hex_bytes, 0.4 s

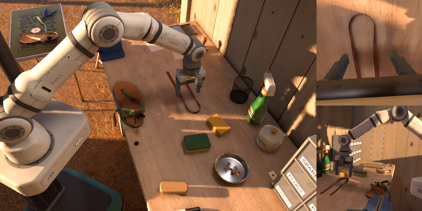R 133 806 770, -1 100 0, -95 -1 -31, 84. Camera 1748, 0 76 65, 100 0 0

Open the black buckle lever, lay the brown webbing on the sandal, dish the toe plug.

7FD7EB80A8078088143B9
